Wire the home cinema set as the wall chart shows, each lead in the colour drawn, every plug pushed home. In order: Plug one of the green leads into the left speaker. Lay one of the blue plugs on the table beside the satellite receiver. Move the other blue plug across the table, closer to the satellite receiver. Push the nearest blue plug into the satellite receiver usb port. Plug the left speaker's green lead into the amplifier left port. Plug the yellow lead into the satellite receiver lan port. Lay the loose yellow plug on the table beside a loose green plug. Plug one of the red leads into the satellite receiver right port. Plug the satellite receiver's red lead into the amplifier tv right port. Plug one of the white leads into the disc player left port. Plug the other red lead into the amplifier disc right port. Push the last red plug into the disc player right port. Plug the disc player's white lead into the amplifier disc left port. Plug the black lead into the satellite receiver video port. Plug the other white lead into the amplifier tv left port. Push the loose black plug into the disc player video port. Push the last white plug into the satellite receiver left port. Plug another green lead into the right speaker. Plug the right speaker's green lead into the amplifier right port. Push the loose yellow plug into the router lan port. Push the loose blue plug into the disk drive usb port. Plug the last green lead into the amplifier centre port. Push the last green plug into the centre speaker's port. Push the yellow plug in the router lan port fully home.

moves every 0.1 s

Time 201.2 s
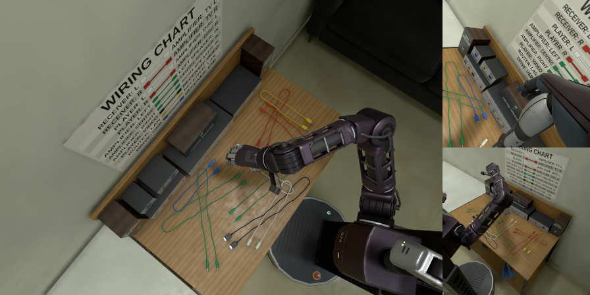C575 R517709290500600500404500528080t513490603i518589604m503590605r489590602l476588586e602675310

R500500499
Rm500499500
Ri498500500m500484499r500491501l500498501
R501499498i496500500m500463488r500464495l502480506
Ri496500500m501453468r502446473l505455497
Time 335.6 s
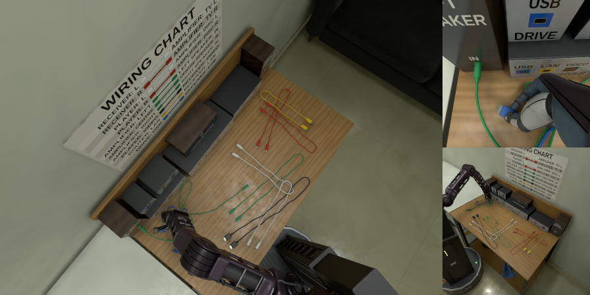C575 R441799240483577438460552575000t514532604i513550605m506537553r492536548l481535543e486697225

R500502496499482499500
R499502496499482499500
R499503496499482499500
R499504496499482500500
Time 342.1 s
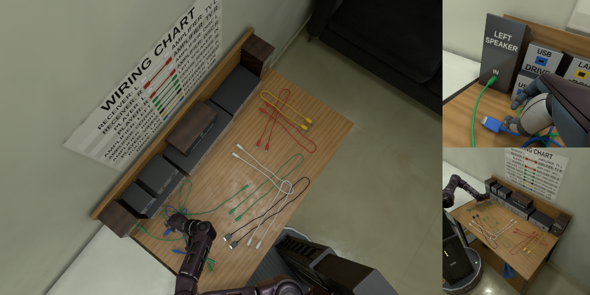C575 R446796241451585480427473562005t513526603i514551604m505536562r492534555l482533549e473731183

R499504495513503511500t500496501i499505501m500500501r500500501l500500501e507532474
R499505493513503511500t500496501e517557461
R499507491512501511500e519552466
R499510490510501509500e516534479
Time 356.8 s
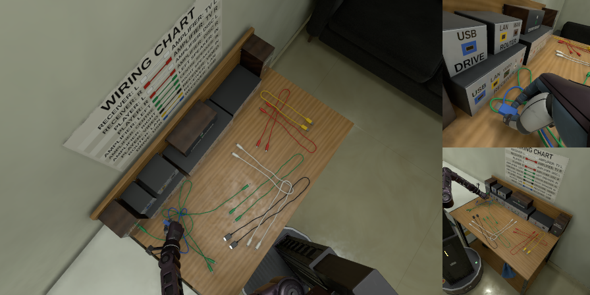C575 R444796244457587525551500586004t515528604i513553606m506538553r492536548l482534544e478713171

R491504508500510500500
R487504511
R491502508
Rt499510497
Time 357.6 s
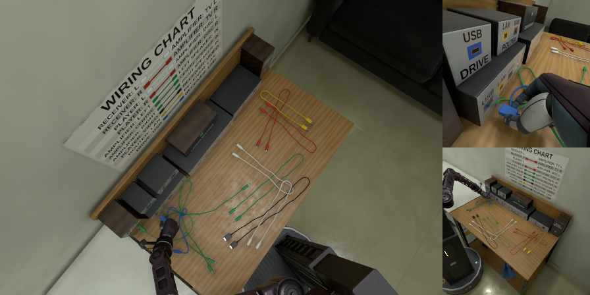C575 R439798248459587529558500581004t514528604i513553606m506538553r492536548l482534544e475716177

hold
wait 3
Rt500508498i501491498
Ri501492498m500500501
Rt500507498r500500501l500500501
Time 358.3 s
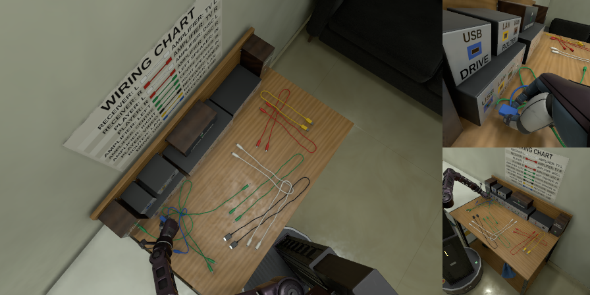C575 R439798248459587529558500581005t514528604i513553606m506538554r492536548l482534544e475716177

Ri501492498m500499502
hold
Ri501493498r500500501
Rt500506498m500500501l501500501
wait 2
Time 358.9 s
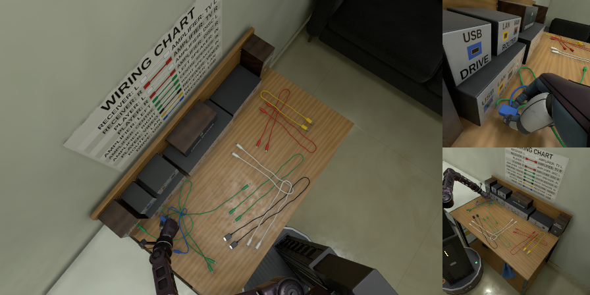C575 R439798248459587529558500581005t514528604i513553606m506537556r492535550l482534545e475716177

Rm500500501r500499501
Rl500499501
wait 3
Rt500505499
hold
hold
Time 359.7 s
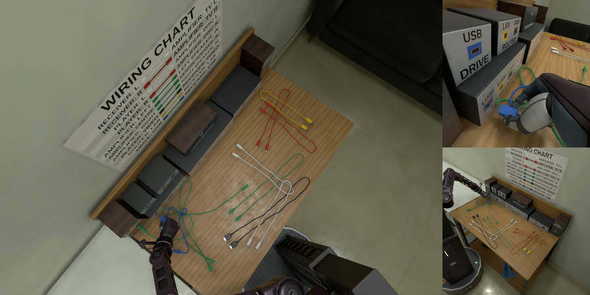C575 R439798248459587529558500581005t514527604i513553606m506537557r492534551l482533546e475716177

hold
hold
R498501502502501504500
R496502503504502507500
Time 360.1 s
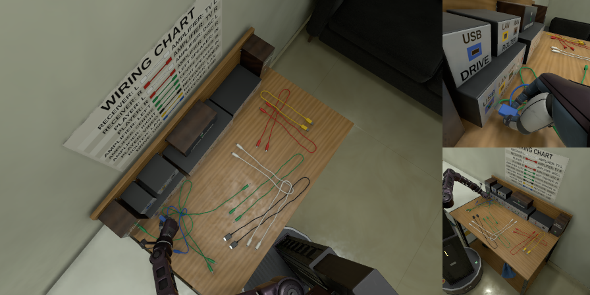C575 R439798249457585531559501581005t514527605i513553606m506537557r492534551l482533546e475717176

R496501503503501505500
R497499503
R498499503500501501500
R498500502500503501500
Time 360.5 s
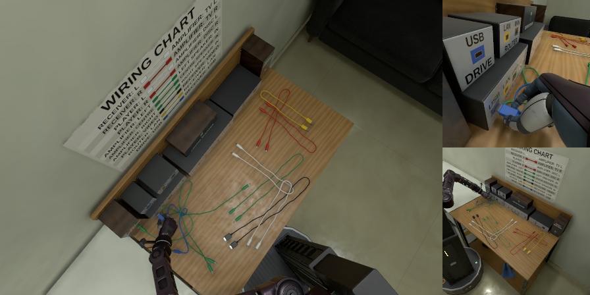C575 R437799250455583533561501580005t514527605i513553606m506537557r492534551l482533546e475720176

R497500501500504500500
R496499501499504500500
hold
hold
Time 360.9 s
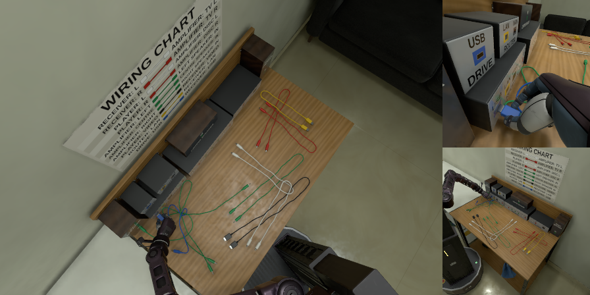C575 R436798250456583535564502577005t513527604i513553606m506537557r492534551l482533546e475720178

hold
R502500499501498500500t503511497i501492498
R504500498501497500500t503515495i502488496m500500499r500501498l500501499
R506499497500496500500t503515495m500500498l500501498
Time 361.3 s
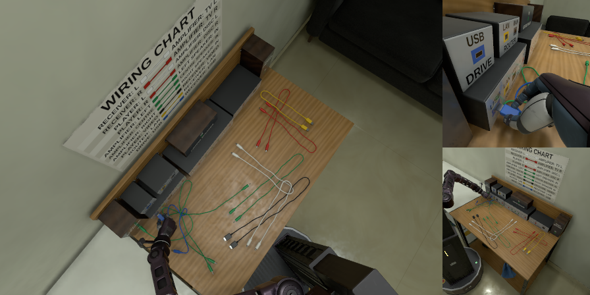C575 R437799250455583534562501579004t514528604i513553606m506537556r492535550l482534545e475720176

R507499497500496500500t501510497i501490498
R505499497t501506498i501493498m500501499
R503499499
Ri501493498m499500501l500500501
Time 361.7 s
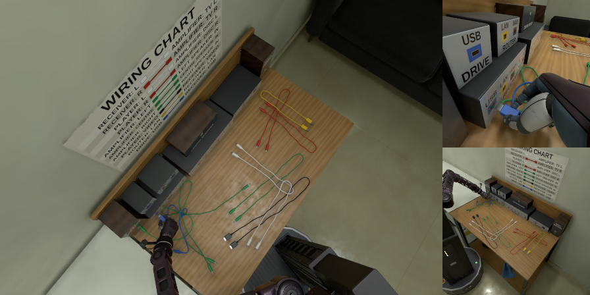C575 R438799249454583533560501580005t514527604i513553606m506538555r492535549l482534544e475719174

Rt500507498r500500501
hold
hold
hold
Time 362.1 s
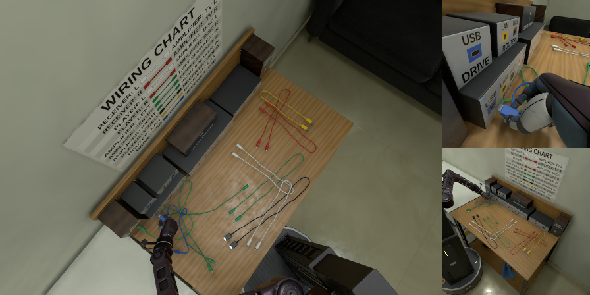C575 R438799249454583533560501580005t514528604i513553606m505537556r492535550l482534545e475719174

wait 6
R501499500
hold
hold
R499498501497498496500
R497497502495497492500
R497498503496498494500
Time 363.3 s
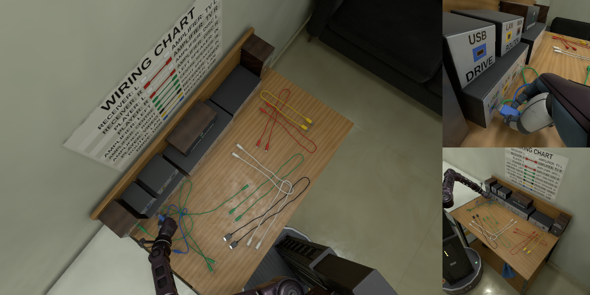C575 R437798249459587528558501582005t514528604i513553606m505537556r492535550l482534545e475716179

R497499502
R498499501500501500500
R498499501500503500500
R497500502500504500500
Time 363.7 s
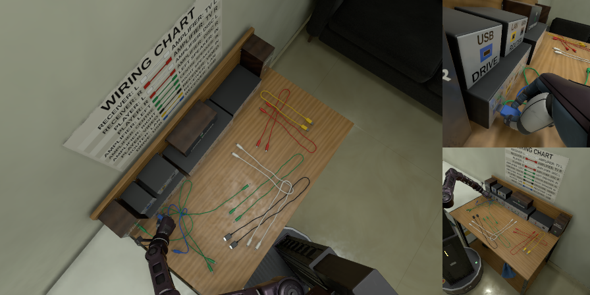C575 R436798250461588528559501581005t513528604i513553606m505537556r492535550l482534545e474716181

R496500502500503500500t502508498
R497500501500502501500t503509498i501491498
Rt500501500i501495499
Rt499500500i501496499r500500499
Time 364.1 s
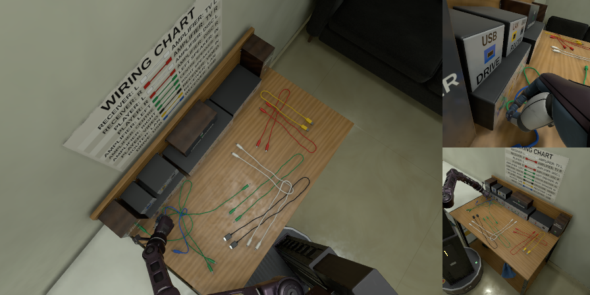C575 R435798251462588529562501579000t515535603i514546604m505537556r492535550l482534545e474717183

Rt498498502i500499501m500500507r500498506l501498505
hold
Rm500500503r500500503l500500502
R505499496t500488500i499512500m500500502r500500501l500500501
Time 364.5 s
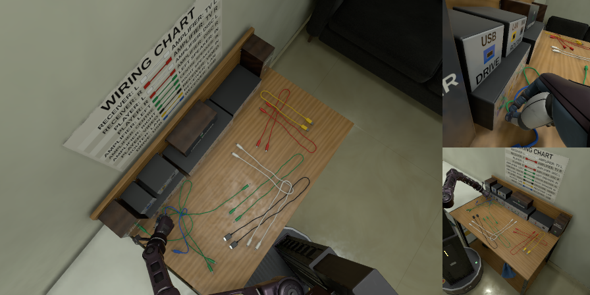C575 R435798251461588529562501579000t513533605i514545605m505537562r492534555l482533549e474717182

R511498491t500489500m500500501r500500501
R516497485500496500500
R521496481501490500500
R523496480501486500500
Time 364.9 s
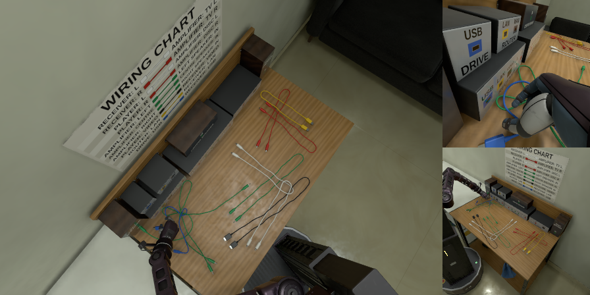C575 R441798245459587527556501583012t513522605i513556605m505537562r492534556l482533550e476714174

R523497480500485500500
R520496481500484500500
R516494482501484500500
R503493489501484501500
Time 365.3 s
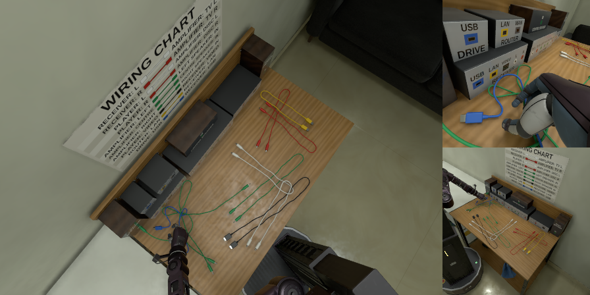C575 R449796236454587517535500594012t513522605i513557605m505537562r492534556l482533550e482713161

R487493501500484501500
R478495509500486500500
R479496511500489500500
R487496507500493501500
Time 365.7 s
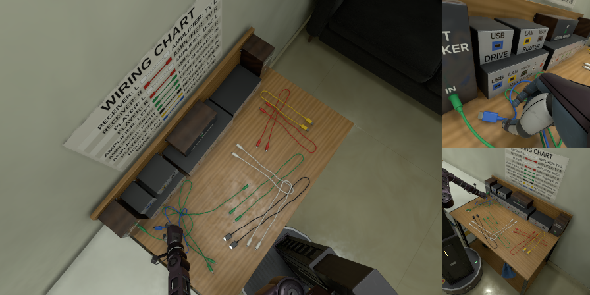C575 R441794238451587507515500599012t513522605i513557605m505537562r492534556l482533550e480714164

R495497502
hold
hold
R501500500502500500500t500502500i500499500
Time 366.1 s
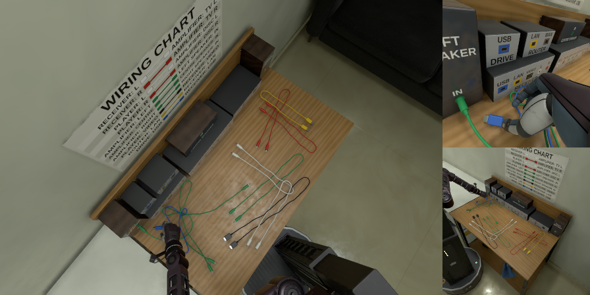C575 R440793239450586506512500599012t513522605i513557605m505537562r492534556l482533550e480714165

R498502500507498499500t500504499i500497499
R496504499512496499500t500508498i500493498m500500498r500500498l500500499
R495505498515495499500t500502500i500498500m500500499r499500500l500501500
R496505499516494499500t500504499i500496499m500500499r500500499l500500499
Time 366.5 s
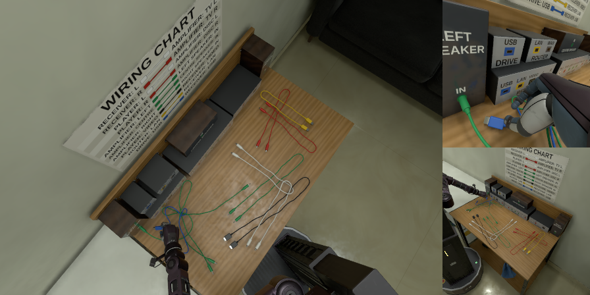C575 R438795239451586517507485599004t513527603i513552604m505537561r492534555l482533549e482726157

R497506499516494500500t500507498i501493498m500500497r500500498l500500498
R497506499516495500500t500497501i500502501m500500501r500500501l500500501
R497505498516495500500
R497506499516494501500m500500502
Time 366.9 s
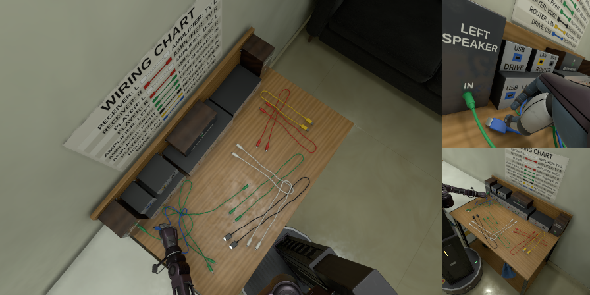C575 R436797239450580532499462592005t513527604i513553605m505537561r492533555l482533550e489747149

R497507499516494502500m500500501
R498509499514495502500
R499512499509497501500
R499514499
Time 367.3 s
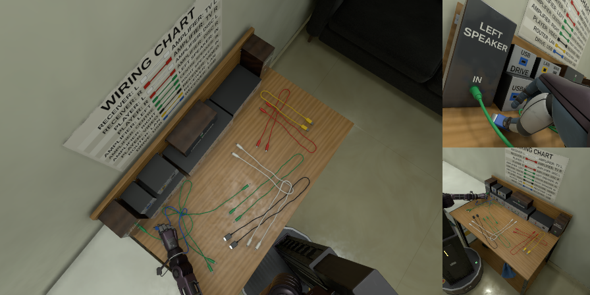C575 R435801239446572543493445583009t513524605i513554605m505537562r491534556l482533550e498765149

R500512500
R501508500
hold
Rt498498500
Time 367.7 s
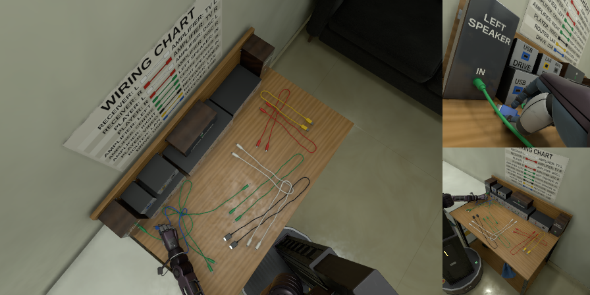C575 R434805239446572544493444583006t514527604i513554605m505537562r491534556l482533550e499768150

R500501501t498497501
Rt497496501
Rt497495501
hold
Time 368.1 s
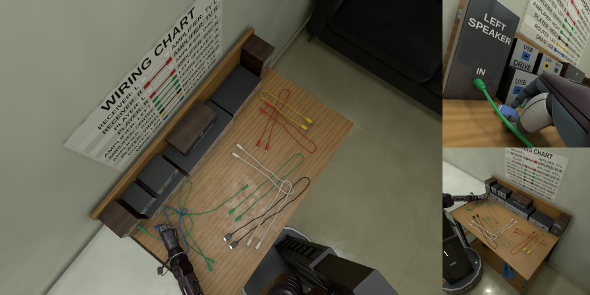C575 R434805239446572544493444583006t514527604i513554605m505537562r491534556l482533550e499768150

Rt498502501i500495500
hold
Rt498503500i500496500
Rt499502499i501495498r500500499l500500499
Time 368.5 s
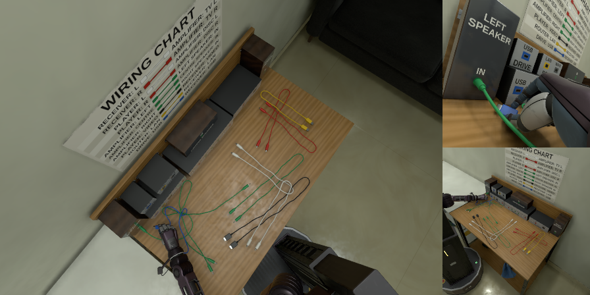C575 R434805239446572544493444583003t514529605i513553606m505537562r491534556l482533550e499768150

Rm500500498r500500498l501500498
R501501500m500500497
R501501500i500495499r500500498l500500498
hold
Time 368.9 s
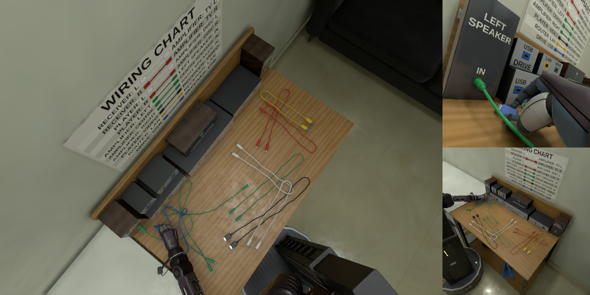C575 R434805239446572544493444583003t514529604i513553606m505537559r492534553l482533548e499768150

hold
Rt499502499m500500499r500501499
hold
R501501501497500499500
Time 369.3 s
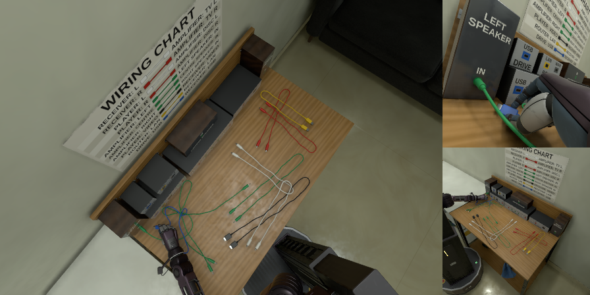C575 R434805239446572544493445583003t514529604i513553606m505537559r492534552l482533547e499768150

R501501502491500499500
R500501503486500499500
R500501503484500498500
R500501503484500498500e473460511
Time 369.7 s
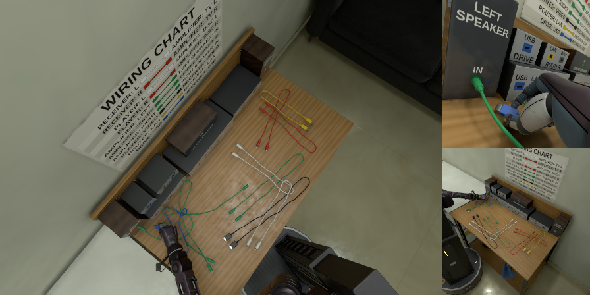C575 R434805240447580529493462592004t515529604i513554606m505537559r492534552l482533547e492759151

R501502502484500498500
R501502502483499498500
R500502502483499498500
R500502501484500498500
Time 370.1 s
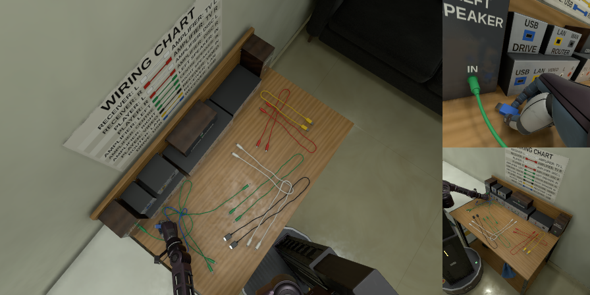C575 R434806241449585509492485598004t515529604i512554606m505537559r492534552l482533547e482742159

R501502501484500498500
R501502501486500499500
R500501500490500499500
hold
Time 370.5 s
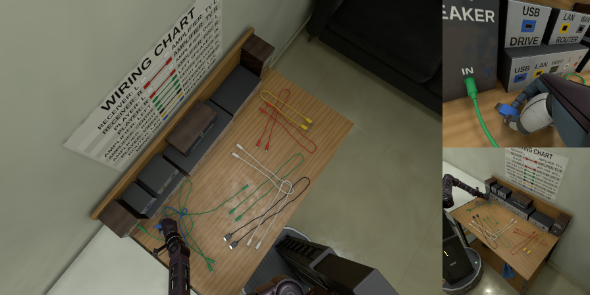C575 R434806241450586494492502600005t514528604i513554606m505537559r492534552l482533547e476729169

R500502498500499499500
R501502498502499500500
hold
R500502498
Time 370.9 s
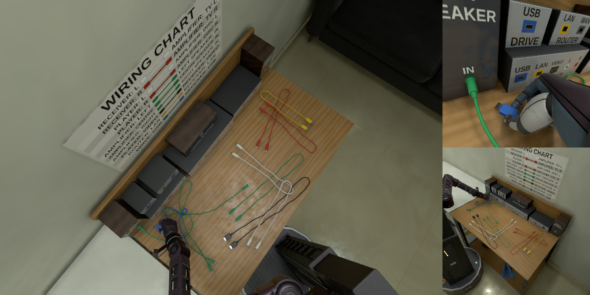C575 R434806241450586496491500600005t514528604i513554606m505537559r492534552l482533547e476730169

hold
hold
R500502498505500500500
R501503497510500500500
R501503497512500501500
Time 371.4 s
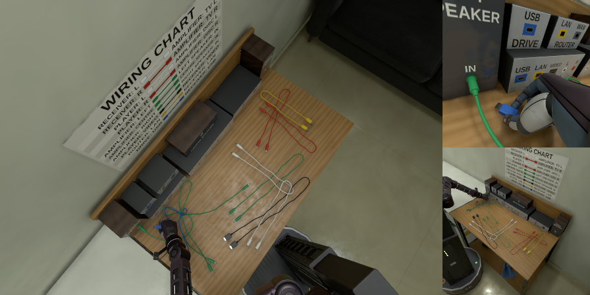C575 R434806241450586504491491599004t515528604i513554606m505537559r492534552l482533547e478734164

R500504498511500501500
R500504498507500501500
R499504499502500500500
R499503501495500499500
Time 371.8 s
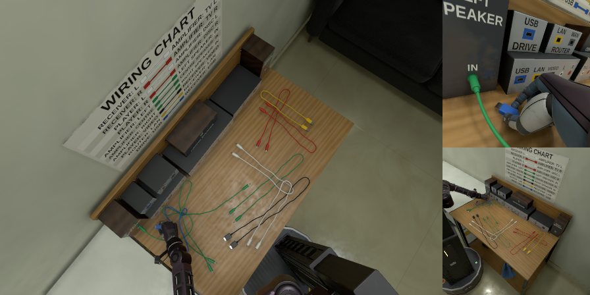C575 R435806240449585509491484598004t516529603i513554606m505537559r492534552l482533547e481741159

R499502502490500499500
R499502501493500499500
hold
R500502499500500500500
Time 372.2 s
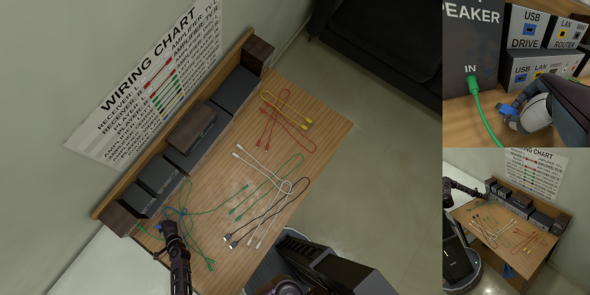C575 R434806241450586502491493599004t515528604i513553606m505537559r492534552l482533547e478735164

hold
R500502499500500499500t497503500r500500499l501500499
R499502499501500492500
R497502499503500485500
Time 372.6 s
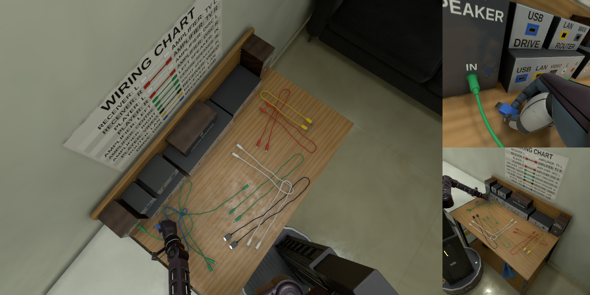C575 R434806241456590503491492599004t516528604i513554606m505537559r492534552l482533547e478732166

R497502499504500482500
R497502499504500481500
R497503499504499481500
R497503499503499482500
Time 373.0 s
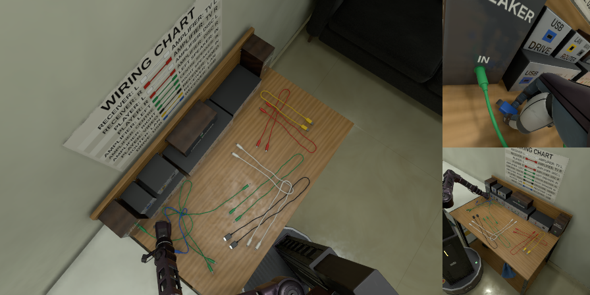C575 R433806240482598508488490599004t516529604i513554606m505537559r492534551l482533547e475719176

R499503500501500489500
hold
hold
R501503500501500499500
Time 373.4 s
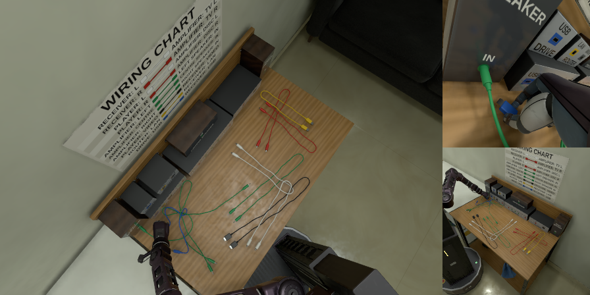C575 R433806240488599508487491599004t515529604i512554606m505537559r492534551l482533547e474716182

hold
R502504500500500502500
R504504501499500509500
R505504501499500516500
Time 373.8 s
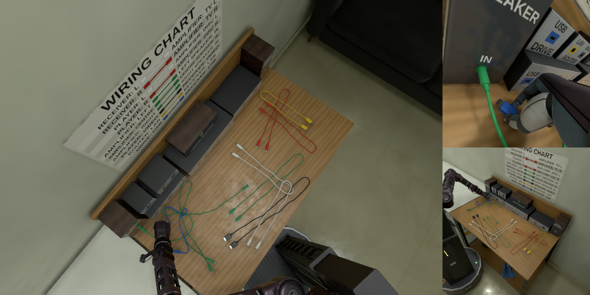C575 R433806241479598507488491599004t515529604i513554606m505537559r492534551l482533547e475717178

R505504501498501518500
R505504500497501518500
R504504501496501519500
R503503500497500516500
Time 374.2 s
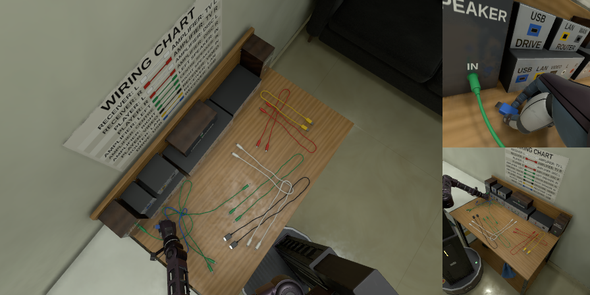C575 R434806241454589502491493599004t515529604i513554606m505537559r492534551l482533547e477731166

hold
R501502500500500503500
hold
hold
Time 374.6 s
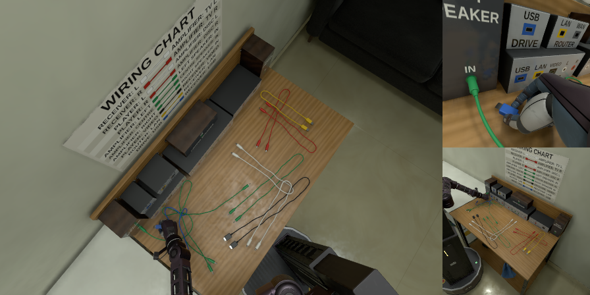C575 R434806241449586501492493599004t515528604i513554606m505537559r492534551l482533547e479735164

R500501499t497505499i502491498
R500500499t497510497i502486496m500500499l500501500
R500497499t498515494i503481493m500500498r500501498l500501499
R500493500t499516494m500500497l500500498
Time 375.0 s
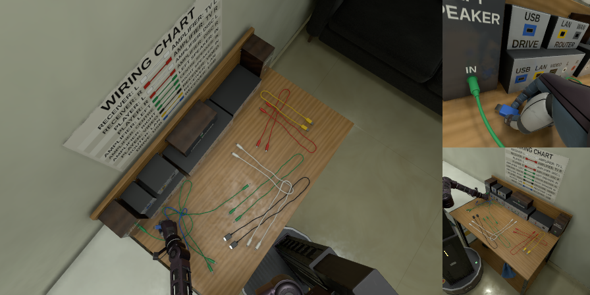C575 R434805241450586501491493599004t512528604i513552606m505537557r492535550l482534546e479735164

R501489500t500514495i503484494r500500498l500500498
R502487500t501509497i502490497m500500498r500500498
R502486500t501508498i501492498m500500498r500501498l500501499
R501486500m500501498
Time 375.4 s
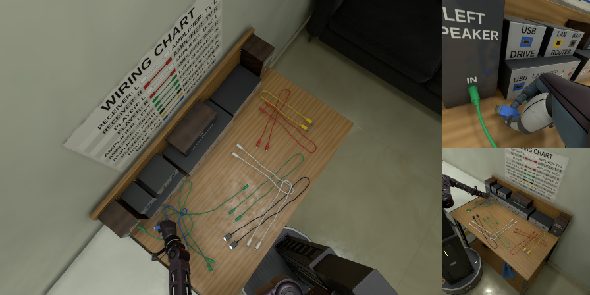C575 R434800241449586502492493599005t512527604i513553606m505537554r492535548l482534544e479730163

R501491500t502509498
hold
hold
hold
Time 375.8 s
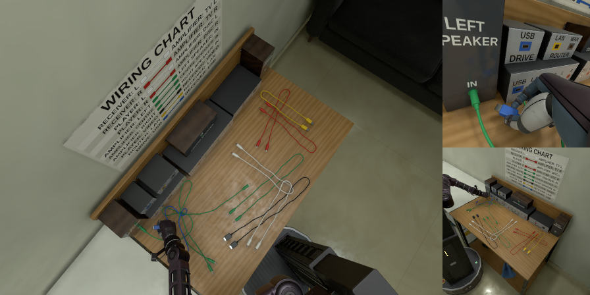C575 R434799241449586502492493599005t513528605i513553606m505538554r492536548l482535544e479728163

R504499502499507499500
R507498504498515499500
R508497505498518500500
R508498504498518500500
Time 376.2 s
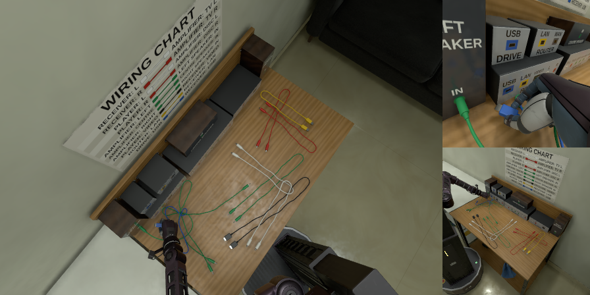C575 R437798243451587510512496599005t513528605i513553606m505538554r492536548l482535544e478723166

R507498503497518500500t502509497m500500501
R506498504497518500500
R506498505497518500500
R506499505497518500500
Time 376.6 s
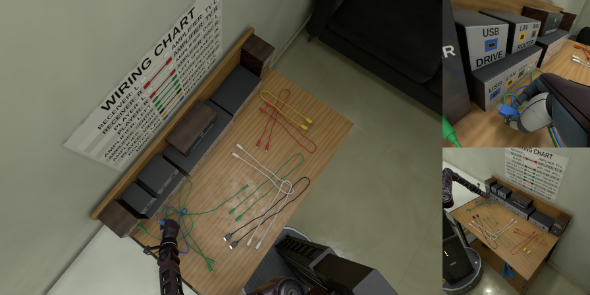C575 R439798245455587519538500592005t514528604i513553606m505538554r492536548l482535544e477715172

R504499506497518500500
R502499507497517500500
R497500508498511500500
R494500509500506500500
